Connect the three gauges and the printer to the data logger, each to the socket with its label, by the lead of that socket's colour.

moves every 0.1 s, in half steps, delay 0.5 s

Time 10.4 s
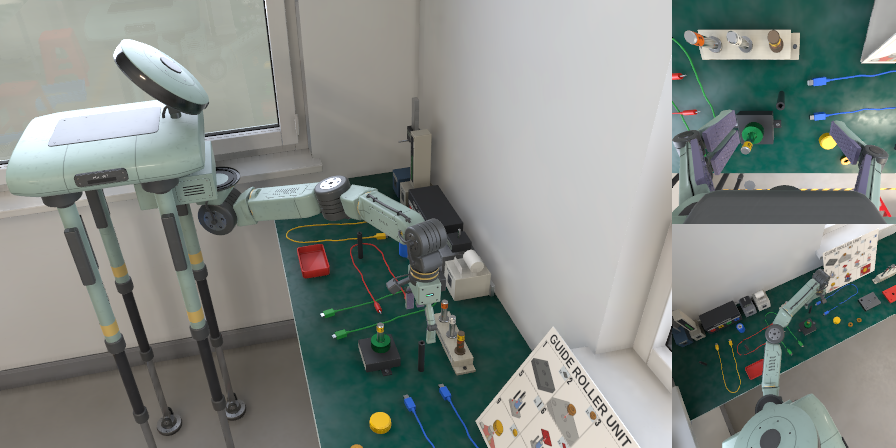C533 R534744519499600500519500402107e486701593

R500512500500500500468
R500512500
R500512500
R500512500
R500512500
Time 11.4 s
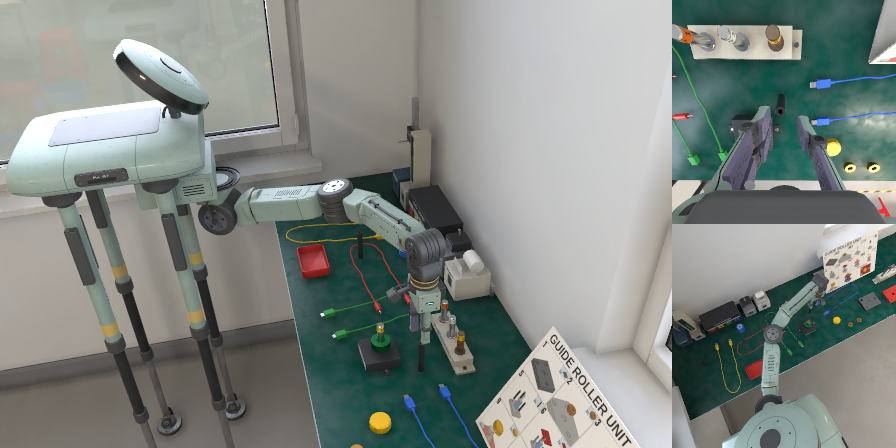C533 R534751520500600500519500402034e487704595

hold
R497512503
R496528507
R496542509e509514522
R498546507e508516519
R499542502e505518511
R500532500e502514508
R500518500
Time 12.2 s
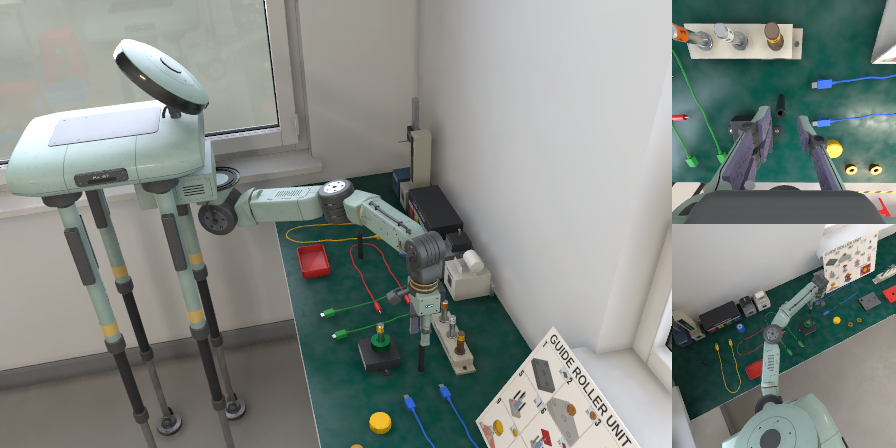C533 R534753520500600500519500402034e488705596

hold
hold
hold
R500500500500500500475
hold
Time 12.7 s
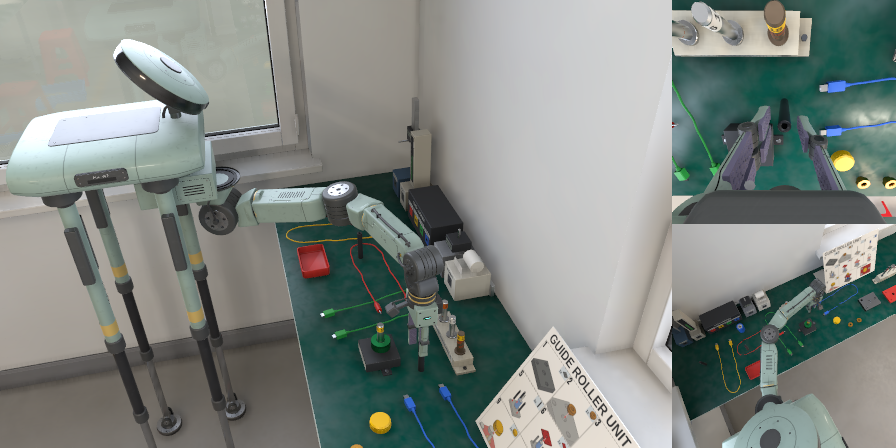C533 R534763521500600500519500402034e490709600

hold
hold
hold
hold
hold
hold
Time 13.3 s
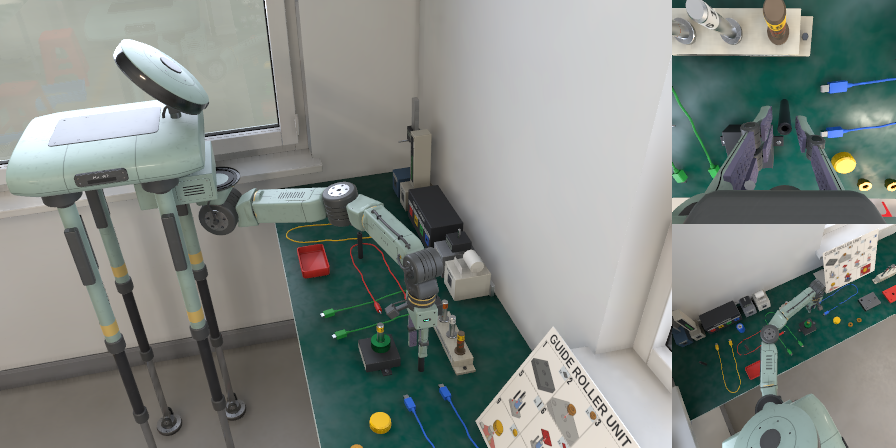C533 R534764521500600500519500402026e490710600

hold
hold
R500476500
R498452499
R481432499
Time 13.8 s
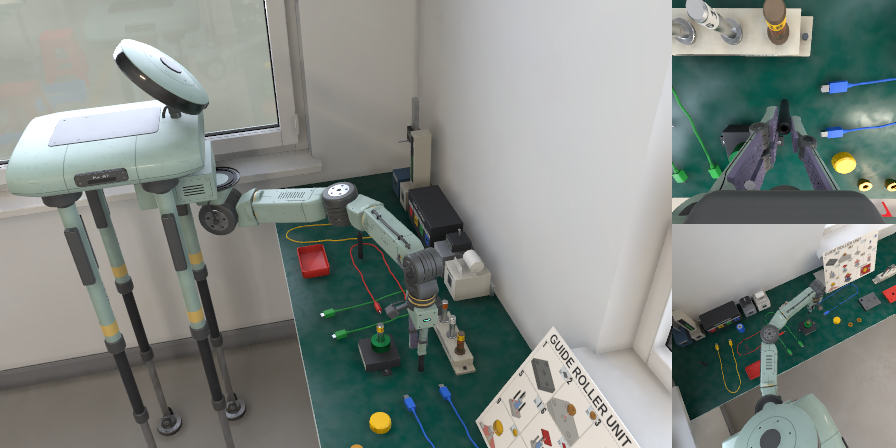C533 R534764521500600500519500402015e490710600

R458430500
R427450500e499464534
R404476501e502472541
R392494502e504482541
R390500501e502490535
R392510500e502496522
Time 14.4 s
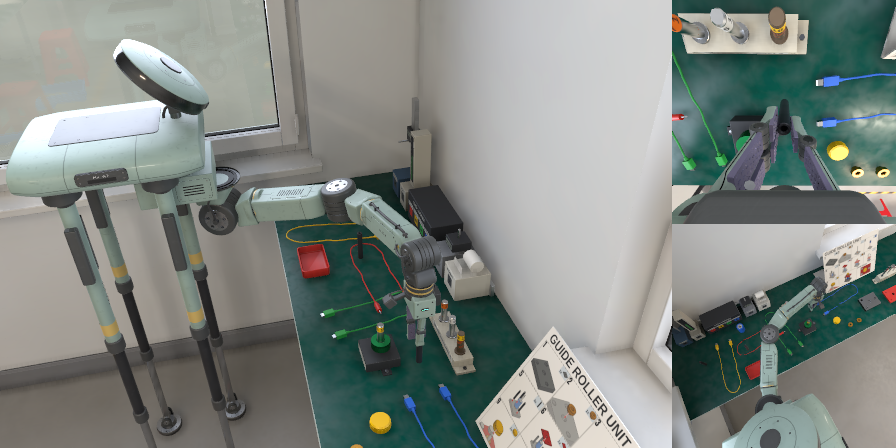C533 R531754521500600500519500402015e489706600

R398522501e503502516
R427548500e505516511
R463570501e508530506
R487566498
R496548499
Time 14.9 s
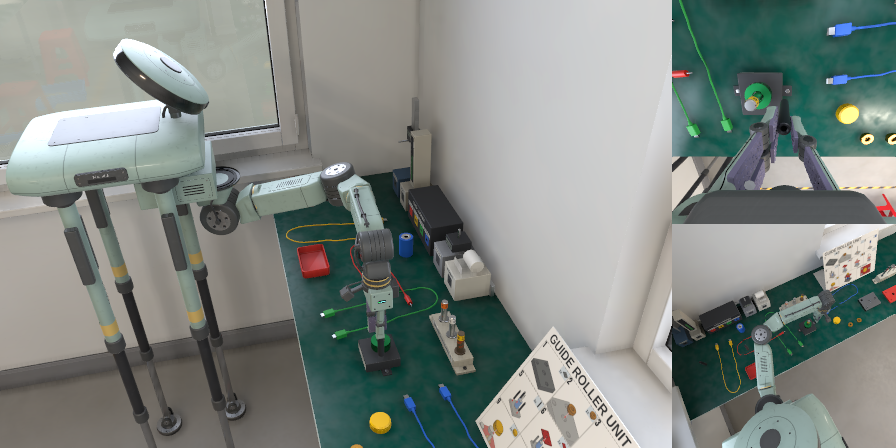C533 R506749521501600500519500402015e489700609

R498522499
R500508500
hold
hold
R502500499500500500519
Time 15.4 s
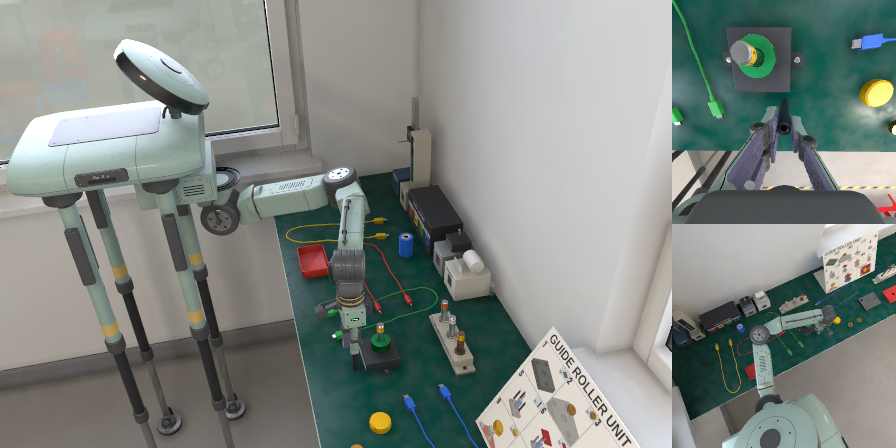C533 R493762521500600500519500402015e491704612

hold
R500500500
hold
hold
hold
hold
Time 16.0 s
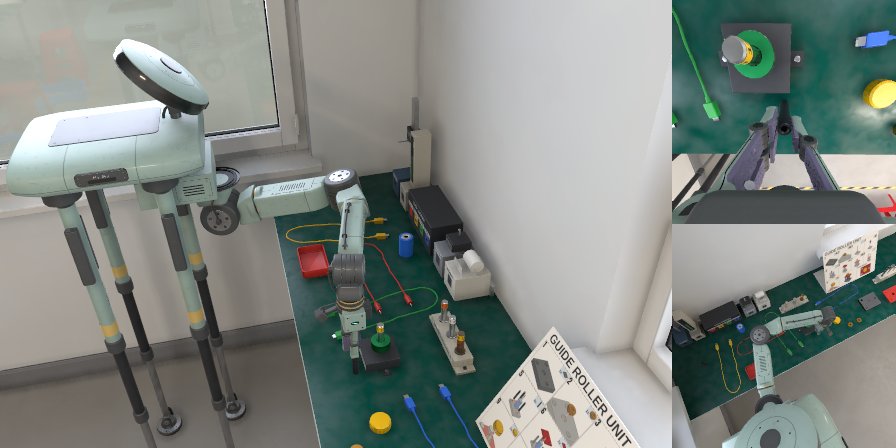C533 R493764521499600500519500402019e491706611

hold
hold
hold
hold
hold
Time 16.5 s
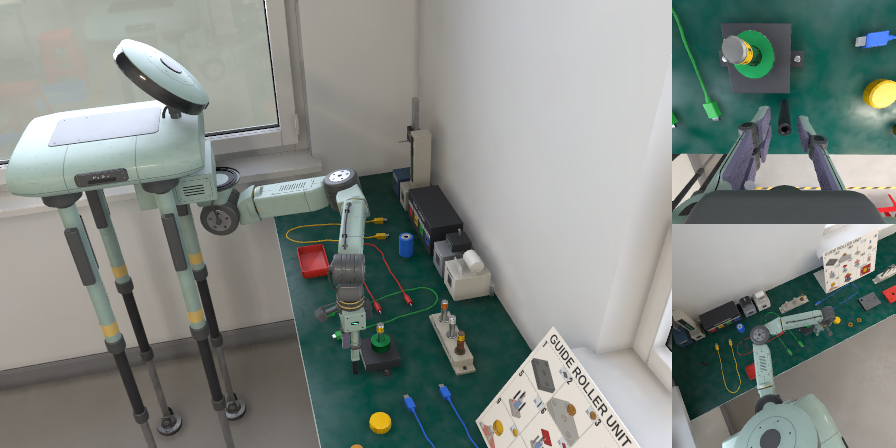C533 R493764521500600500519500402034e491706612

hold
hold
hold
R500478500
R501450502
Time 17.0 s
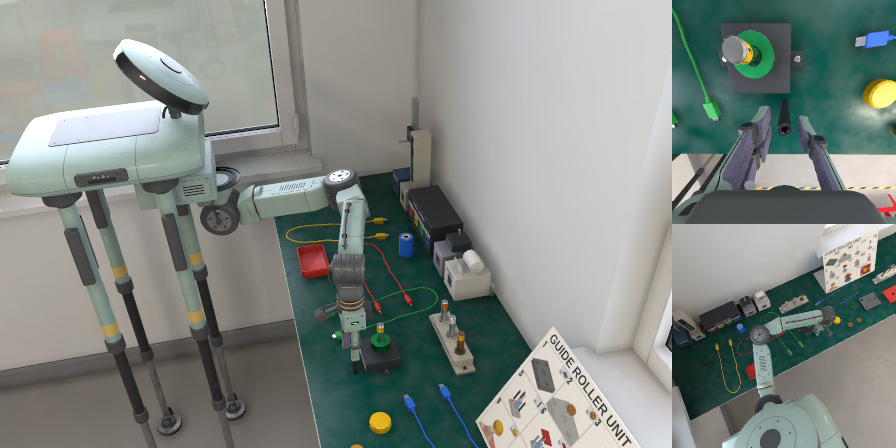C533 R493764521500600500519500402034e491706612

R500422506e490458503
R500412515
R503424547
R505454582
R508478604500500500500e496488601
R507492610e490490609
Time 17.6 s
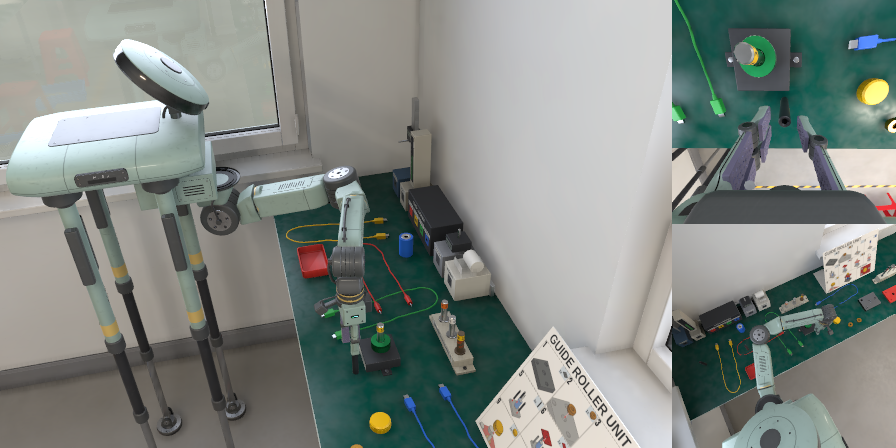C533 R493757522500600500519500402034e491704612

R508498612
R507500610
R508502612
R507502615
R506502613e461512603
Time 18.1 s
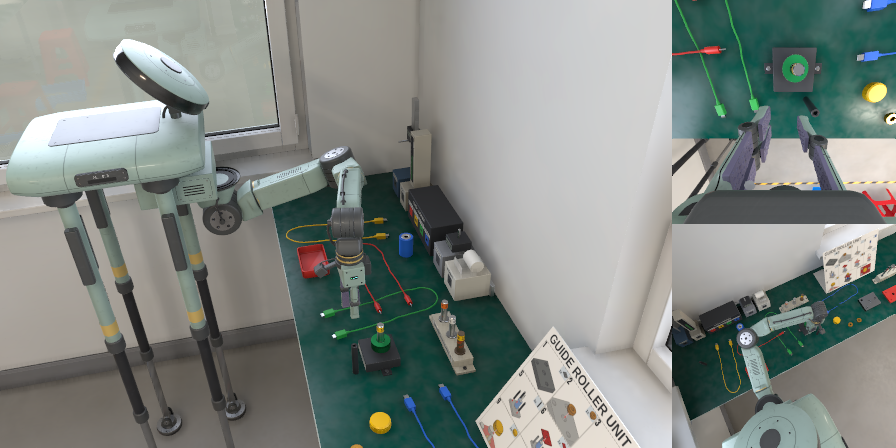C533 R494743539500600499519499402034e489696626

R507502610e455510596
R507502610e450514594
R507502610e445514589
R507500610e431490585
R505500611e424486581
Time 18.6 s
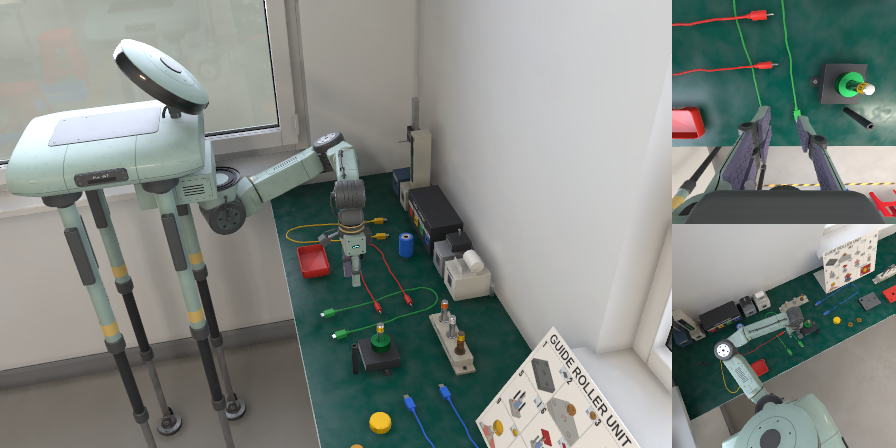C533 R496743568500600499519499402034e484698654

R505500609e428504573
R507500608e424502566
R509502610e417490560
R507504608e421498552
R506514605e432520547
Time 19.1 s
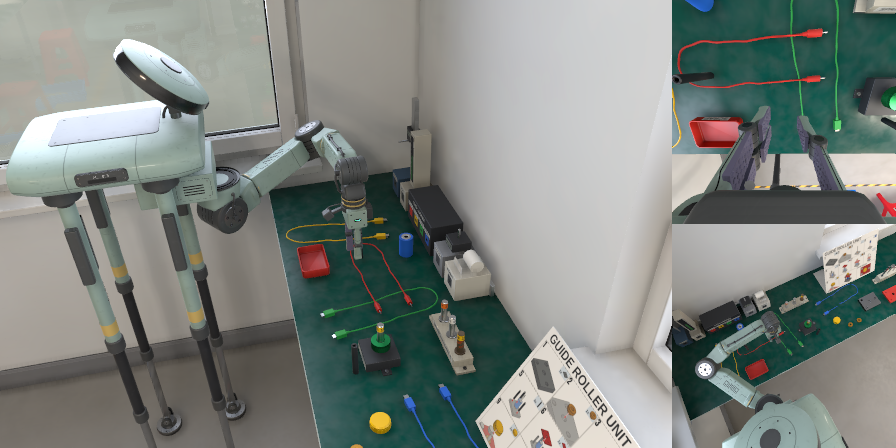C533 R498743598500600499519499402034e469700679

R505528596e434512538
R504538570e445494525
R503540545e465498515
R503526518
R502512506
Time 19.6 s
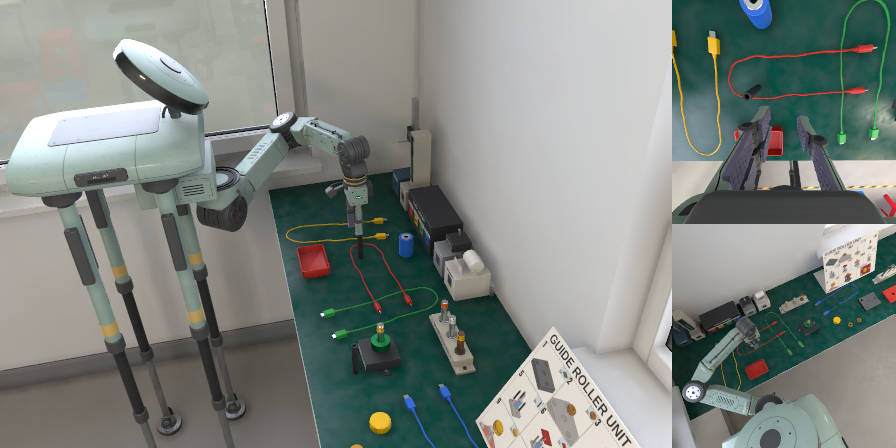C533 R499744626500600499519499402034e448700697

hold
hold
hold
R500516500
R498532501
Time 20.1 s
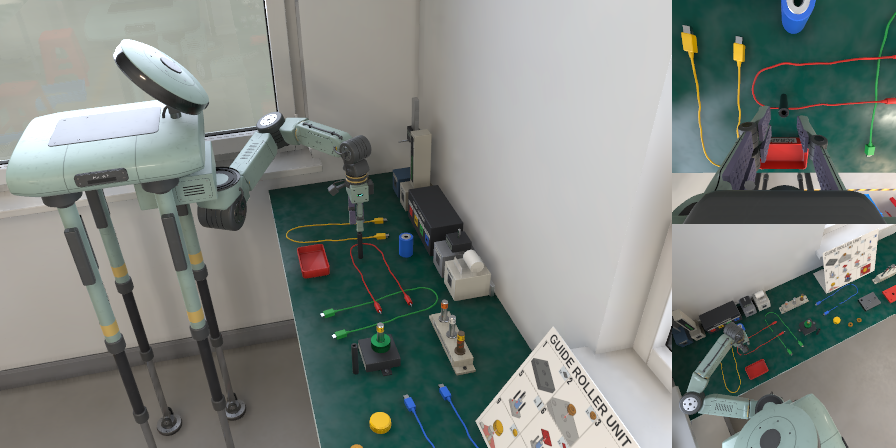C533 R500752640500600500519500402034e437702703

R498544501
R498546501
R500540500
R500528500e499508502
R500516500
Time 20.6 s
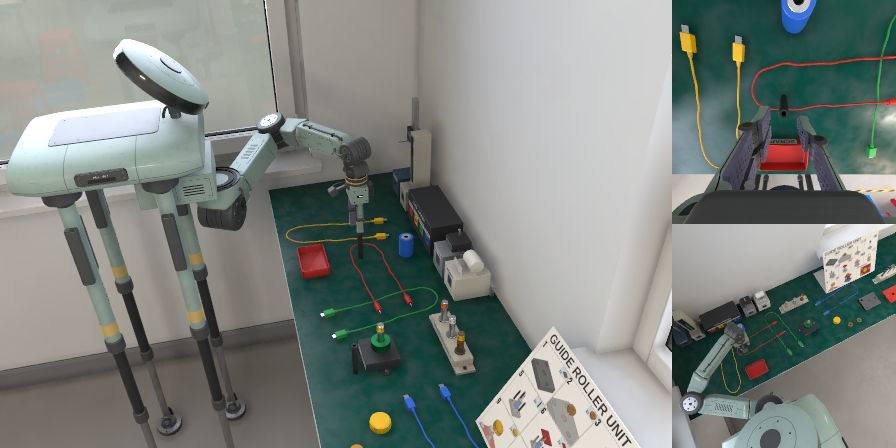C533 R500754640500600500519500402034e437703703

hold
R500500500
hold
R500500500500500500475
R500500500
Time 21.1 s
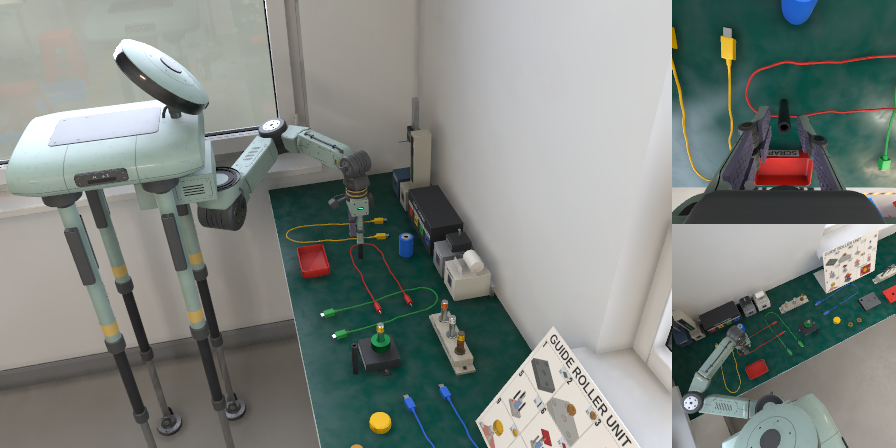C533 R500764640500600500519500402034e437708704

hold
hold
hold
hold
hold
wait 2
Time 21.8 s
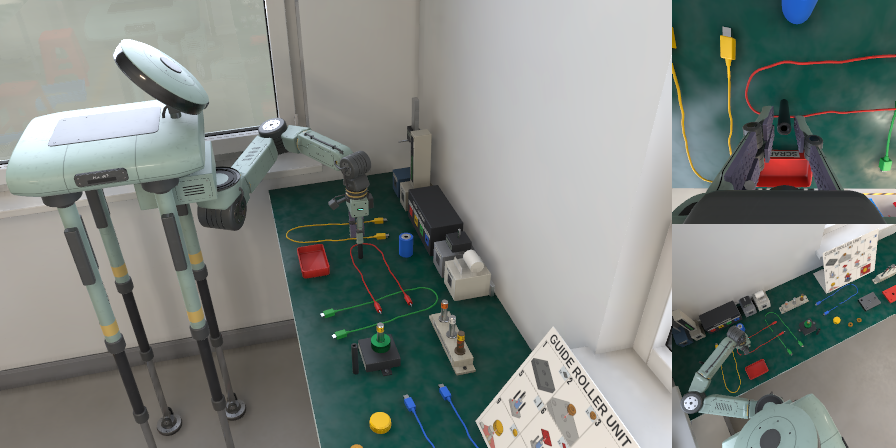C533 R500764640500600500519500402022e437708704

hold
R493484510
R483470526
R467470549
R454482570
R445492583e399506525
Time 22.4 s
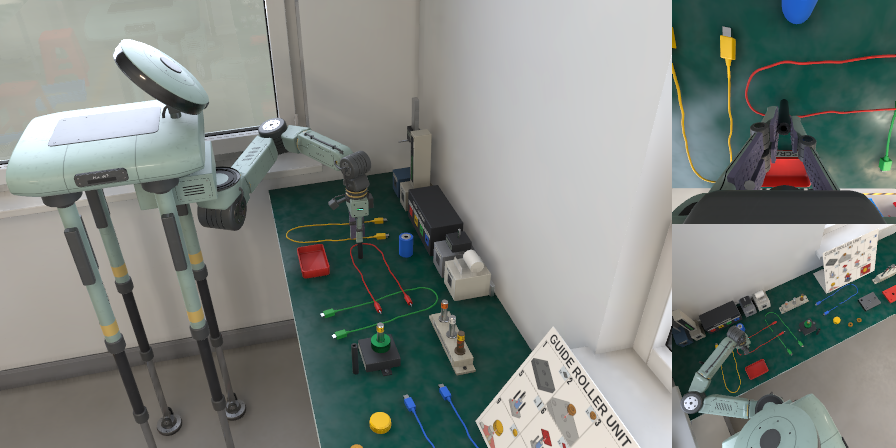C533 R500764640500600500519500402014e437708704

R442498586
R440500586
R442500586
R440500588e399518503
R440500586e400506494
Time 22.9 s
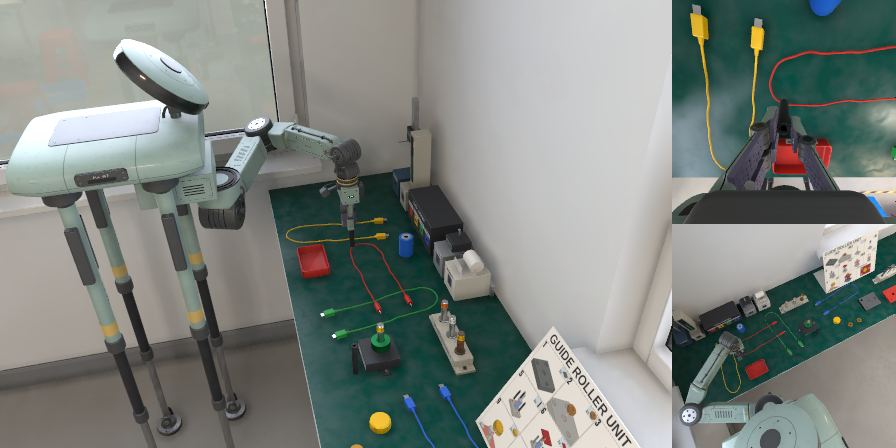C533 R492759652500600500519500402014e425708708

R442500586e397478484
R442500588e406480479
R442498588e415496479
R442500586
R442500586
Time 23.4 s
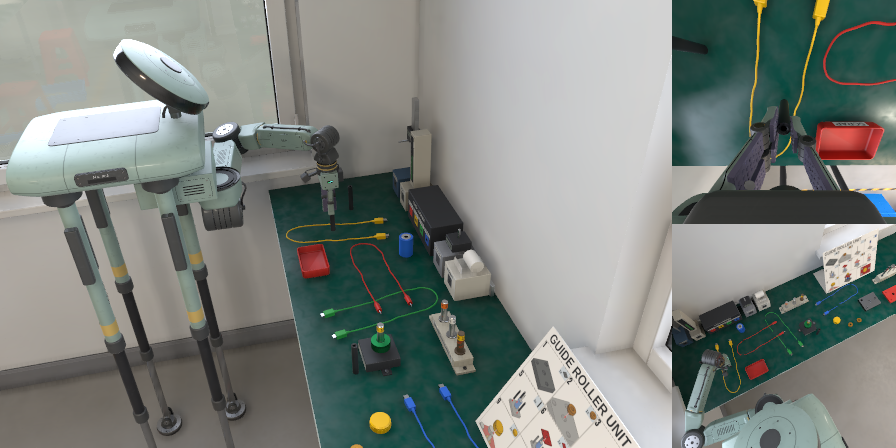C533 R477758674500600499519499402014e398713711

R442502586
R444510581e446514478
R454518570e457510481
R471524544
R486526523
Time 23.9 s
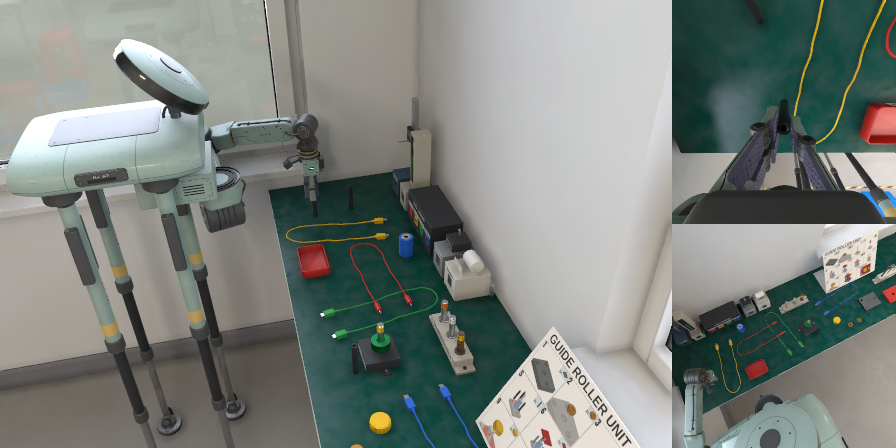C533 R461759697500600499519499402014e374712707

R496518507
hold
hold
R500500500500500500520
hold
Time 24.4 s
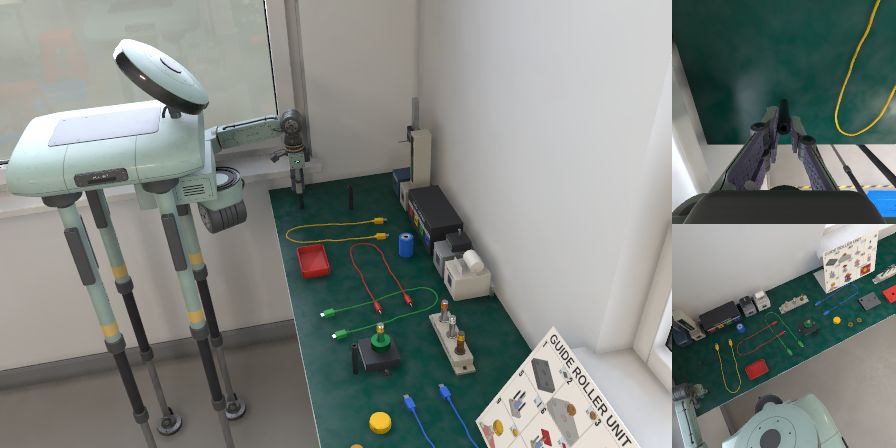C533 R450763714500600499519499402014e362716702

hold
hold
hold
hold
hold
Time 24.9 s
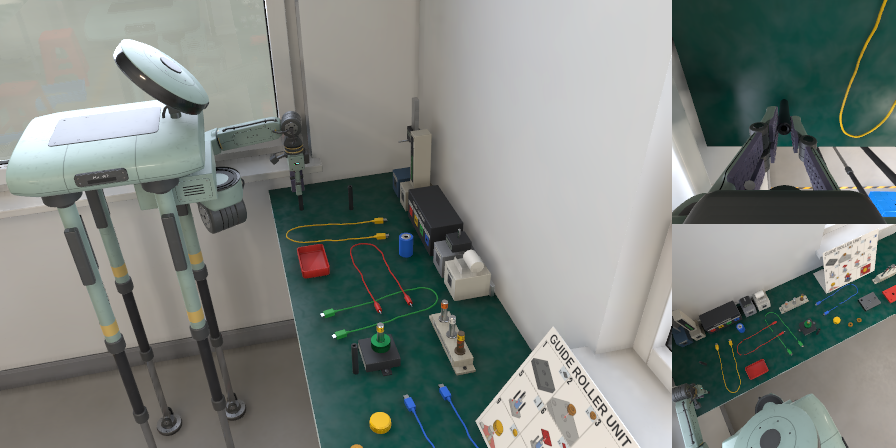C533 R449764715500600500519500402018e361718702

hold
R499478498500500500528
R501450498e501454496
R510424493e508422493
R522412483e520422496
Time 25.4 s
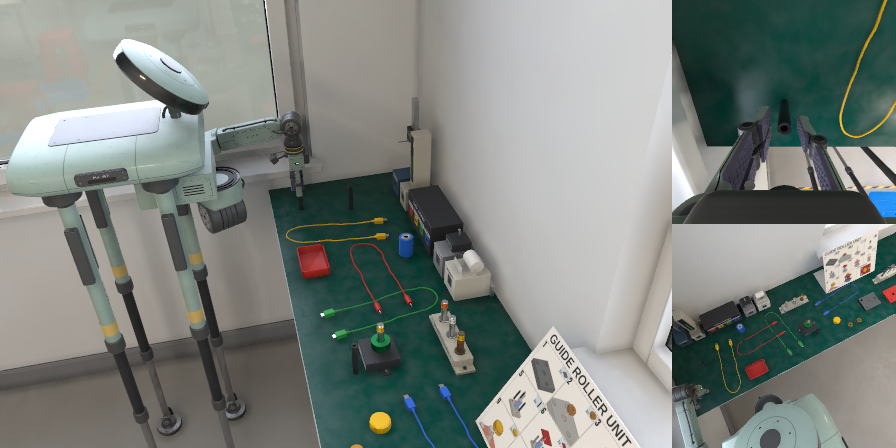C533 R449764715500600500519500402034e361718702

R546432464500500500500e542448509
R567460445e561462517
R582486432e576474524
R586502429e581478522
R586510429
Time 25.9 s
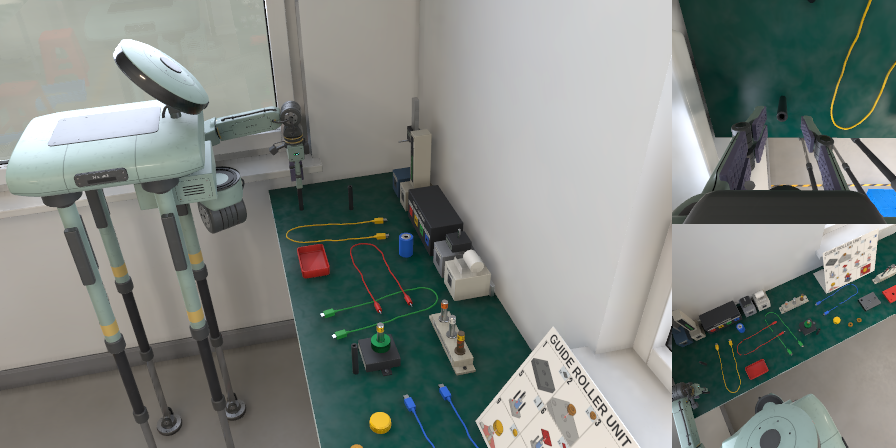C533 R451752714500600500519500402048e362709701

R587512427
R584512430
R584512432e599502511
R584512432
R586512429
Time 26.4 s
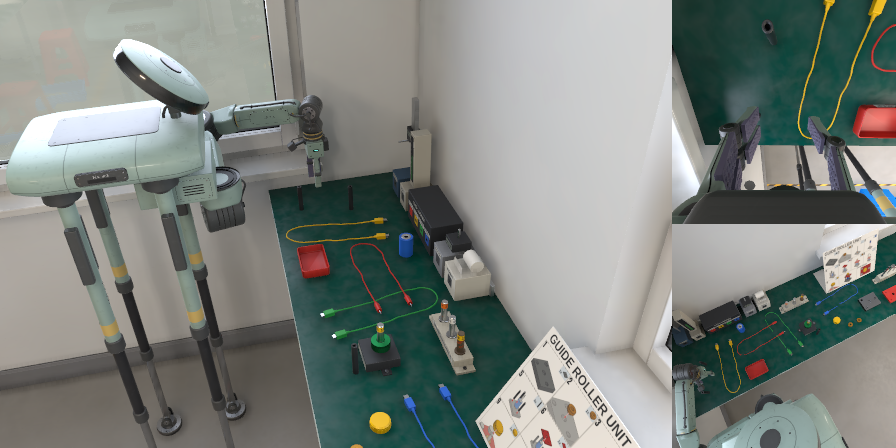C533 R470745698500600500519500402062e378698705

R586512429
R584512432
R586512429e601492475
R586512429
R587512429
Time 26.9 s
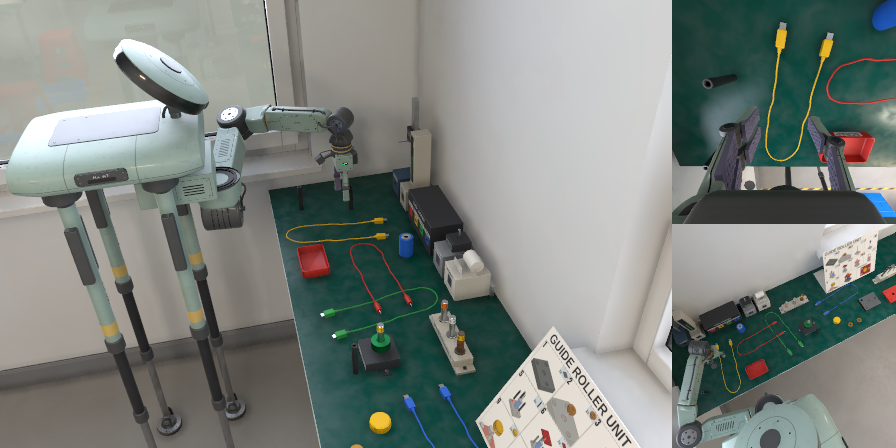C533 R492749679499600500519500402062e405697708

R587512429
R582514432e591506455
R579516435e583504451
R566520447
R546522464
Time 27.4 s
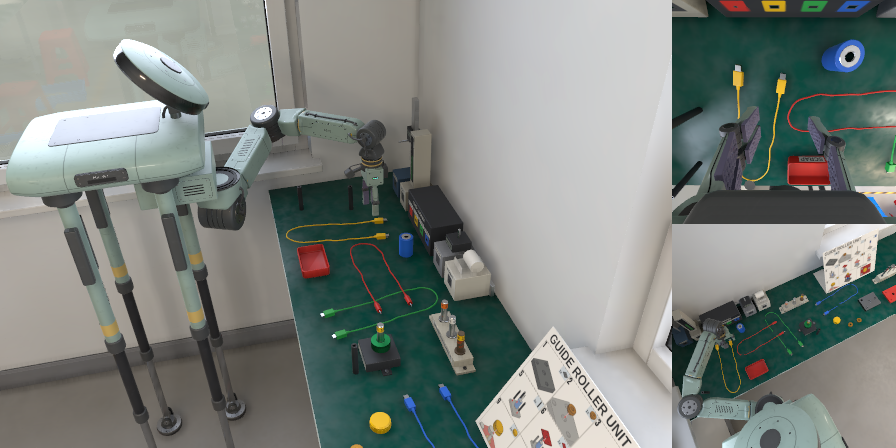C533 R515752661499600500519500402062e432696703

R524514483
hold
R500500500
hold
R500504500
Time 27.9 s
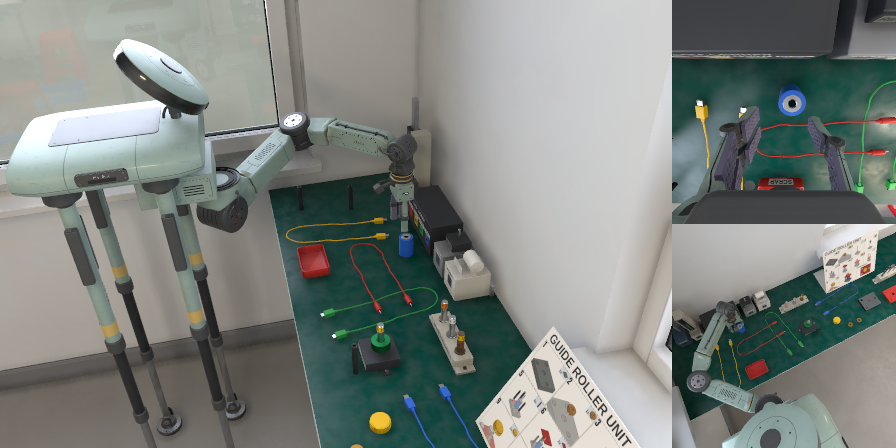C533 R534756644499600500519500402062e456698691

R500516500
R500532500
R502544499
R502546499e503516503
R500538500
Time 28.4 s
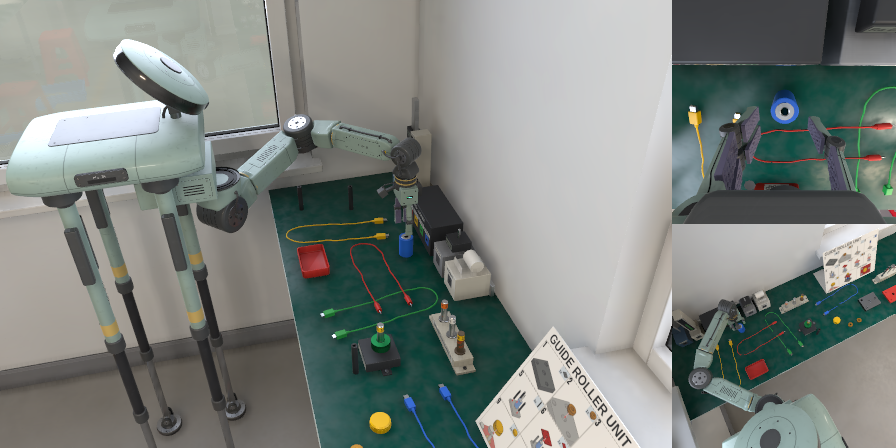C533 R536758643500600500519500402062e459699689

R500528500
hold
R500506500
hold
hold
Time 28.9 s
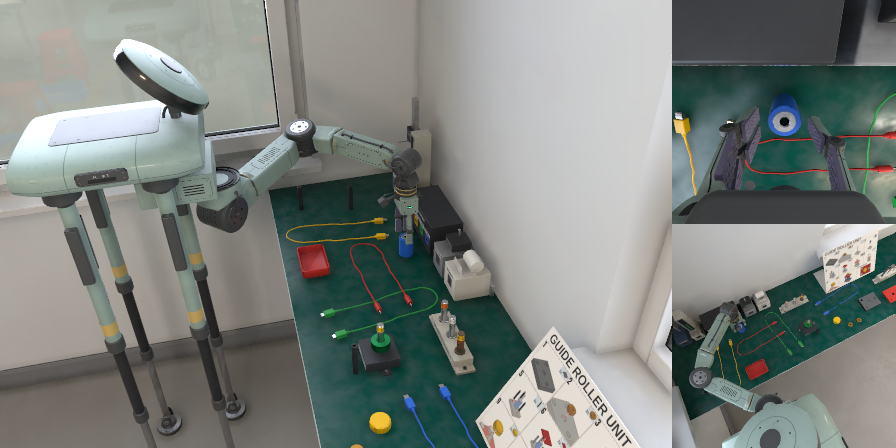C533 R536767643500600500519500402062e459703690

R500500500500500500475
hold
hold
hold
hold
hold
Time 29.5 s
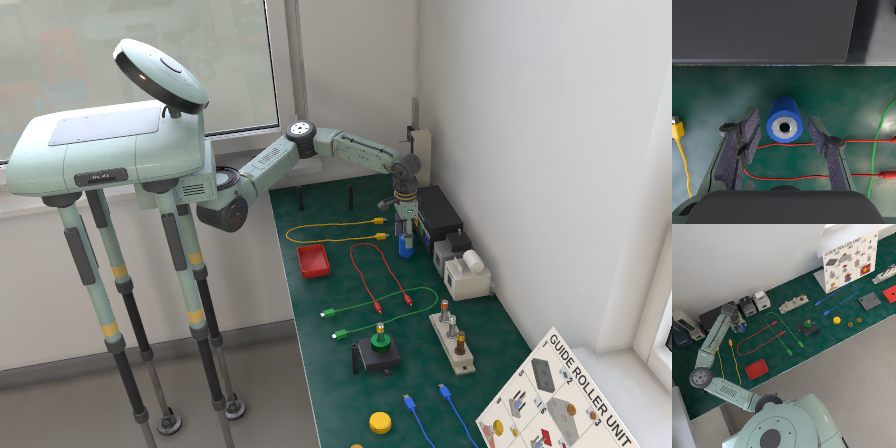C533 R536770643500600500519500402062e460705690

hold
hold
hold
hold
R491482511
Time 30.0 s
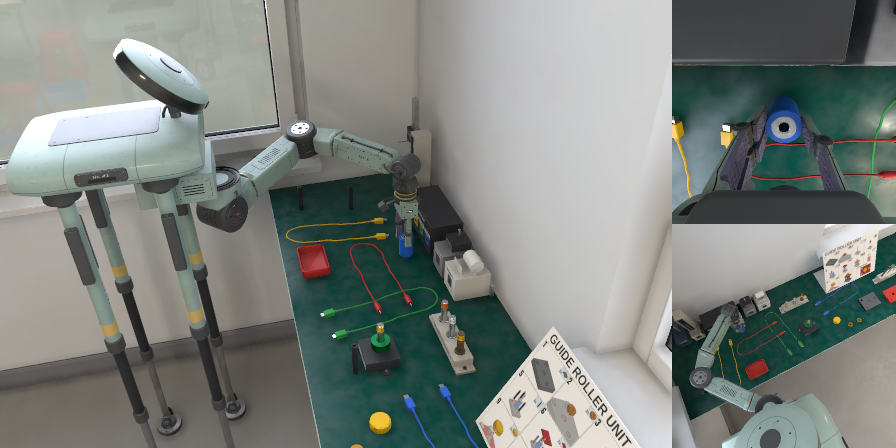C533 R536770642500600500519500402043e460705690

R480462525
R464444542
R454436555e440466530
R447432561e432462530
R442430567e427466530
R441436567e427472528
R439440570e424478526
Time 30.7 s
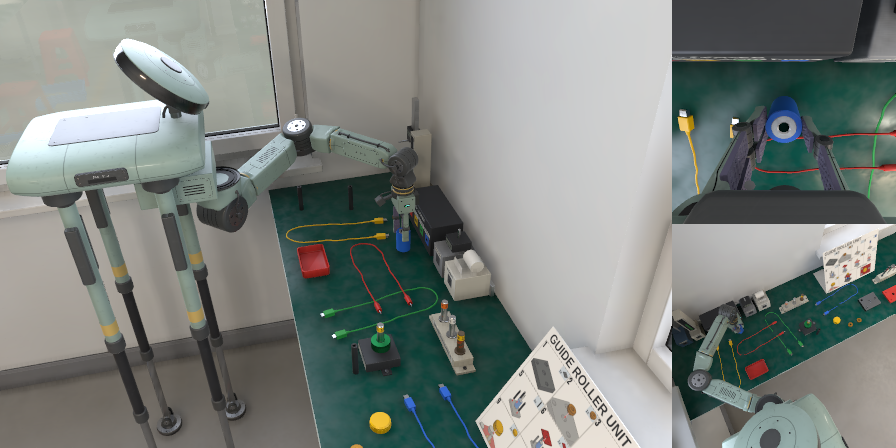C533 R534765646500600500519500402043e457703692

R436448575e421480523
R436458575e421486521
R432466580e416494520
R430476581e418502518
R429490583e417508516
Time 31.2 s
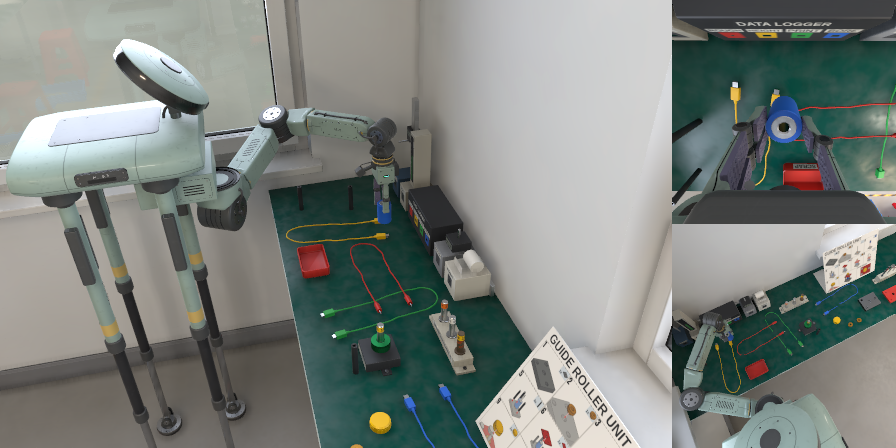C533 R519748663501600500519500402043e439695700

R429500583e417512514
R432512580e422518510
R431522578e425524507
R433532578e424528505
R436540575e432530503
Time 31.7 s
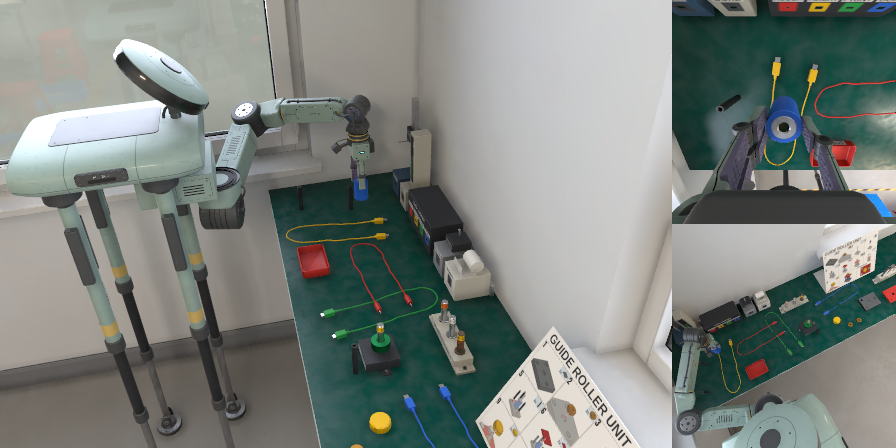C533 R501739683500600500519500402043e418693706

R436552573e434534501
R439558570
R442562567
R444564564
R447564561e455538495
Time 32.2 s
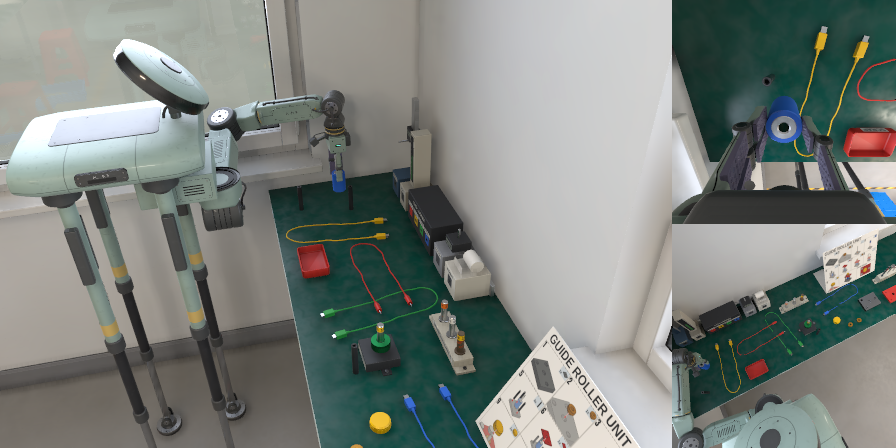C533 R484744704500600500519500402043e396698708

R453560553e460530493
R468548539e471522494
R481534522
R494516508
hold
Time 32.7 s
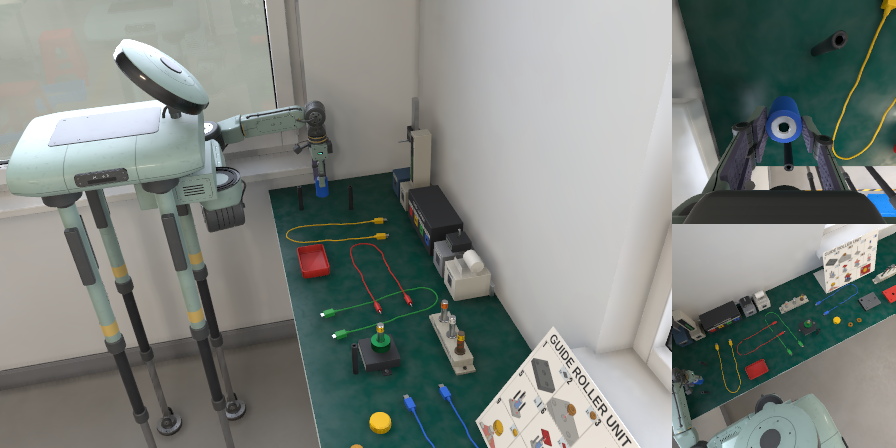C533 R468760722500600500519500402043e381709708

R500500500
hold
R500502500500500500519
hold
R500500500
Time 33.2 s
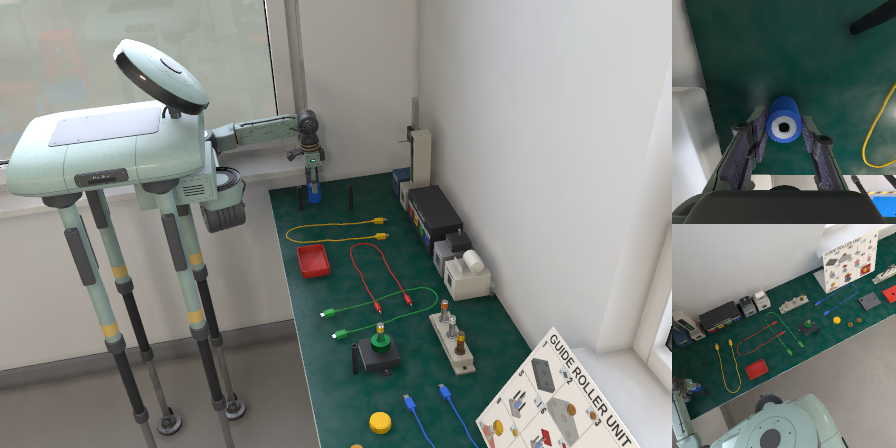C533 R462770729500600500519500402043e375715707

hold
hold
hold
hold
hold
R500480500
